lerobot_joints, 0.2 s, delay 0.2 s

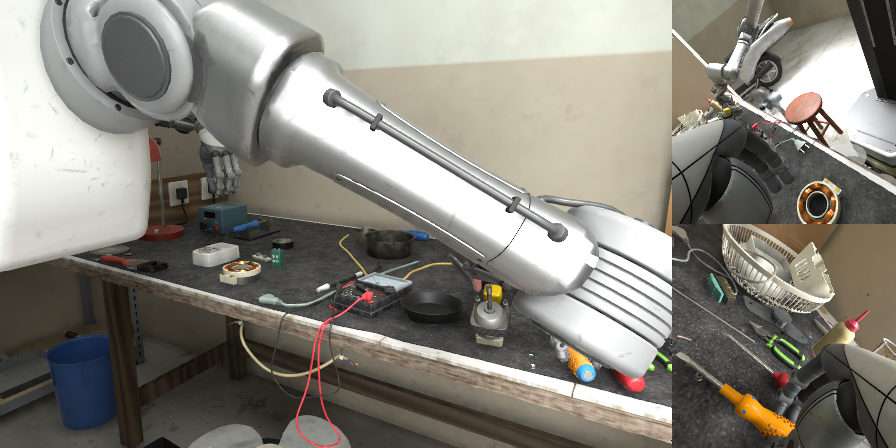R joints 17 60 -37 106 21 -87 100, 571 -505 26, -1 0 -100, 51 -86 -1, 20, tips 16 33 134, 26 68 135, 7 71 135, -11 69 131. L joints 69 64 -75 65 -49 84 79, 629 306 211, 0 0 -100, 34 94 0, 42, tips 14 -22 134, 25 -80 135, 6 -80 135, -11 -80 131. Torso joints 675. Camera -220 -582 389, 82 53 -22, 54 -84 -1
{"right_j1.pos": 17.4, "right_j2.pos": 60.1, "right_j3.pos": -37.1, "right_j4.pos": 105.7, "right_j5.pos": 21.4, "right_j6.pos": -87.3, "right_j7.pos": 99.9, "right_grip.pos": 19, "right_thumb_x.pos": 15.7, "right_thumb_y.pos": 33.2, "right_thumb_z.pos": 134.0, "right_index_x.pos": 25.5, "right_index_y.pos": 67.6, "right_index_z.pos": 135.3, "right_middle_x.pos": 7.1, "right_middle_y.pos": 70.8, "right_middle_z.pos": 135.0, "right_ring_x.pos": -11.3, "right_ring_y.pos": 68.9, "right_ring_z.pos": 131.4, "left_j1.pos": 69.2, "left_j2.pos": 63.6, "left_j3.pos": -75.4, "left_j4.pos": 64.9, "left_j5.pos": -48.7, "left_j6.pos": 83.5, "left_j7.pos": 78.8, "left_grip.pos": 40, "left_thumb_x.pos": 13.9, "left_thumb_y.pos": -21.9, "left_thumb_z.pos": 134.0, "left_index_x.pos": 24.8, "left_index_y.pos": -79.5, "left_index_z.pos": 135.4, "left_middle_x.pos": 6.3, "left_middle_y.pos": -79.7, "left_middle_z.pos": 135.2, "left_ring_x.pos": -11.2, "left_ring_y.pos": -80.3, "left_ring_z.pos": 131.3, "t1.pos": 675.4}

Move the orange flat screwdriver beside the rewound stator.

{"right_j1.pos": 17.6, "right_j2.pos": 60.7, "right_j3.pos": -36.4, "right_j4.pos": 106.9, "right_j5.pos": 22.3, "right_j6.pos": -88.4, "right_j7.pos": 99.6, "right_grip.pos": 5, "right_thumb_x.pos": 20.1, "right_thumb_y.pos": 71.8, "right_thumb_z.pos": 116.3, "right_index_x.pos": 22.4, "right_index_y.pos": 46.4, "right_index_z.pos": 127.1, "right_middle_x.pos": 6.5, "right_middle_y.pos": 59.1, "right_middle_z.pos": 130.8, "right_ring_x.pos": -11.3, "right_ring_y.pos": 62.0, "right_ring_z.pos": 129.4, "left_j1.pos": 69.2, "left_j2.pos": 63.6, "left_j3.pos": -75.4, "left_j4.pos": 65.0, "left_j5.pos": -48.7, "left_j6.pos": 83.5, "left_j7.pos": 78.8, "left_grip.pos": 40, "left_thumb_x.pos": 13.6, "left_thumb_y.pos": -22.3, "left_thumb_z.pos": 134.0, "left_index_x.pos": 24.7, "left_index_y.pos": -79.2, "left_index_z.pos": 135.8, "left_middle_x.pos": 6.3, "left_middle_y.pos": -79.2, "left_middle_z.pos": 135.3, "left_ring_x.pos": -11.3, "left_ring_y.pos": -79.8, "left_ring_z.pos": 131.3, "t1.pos": 675.4}
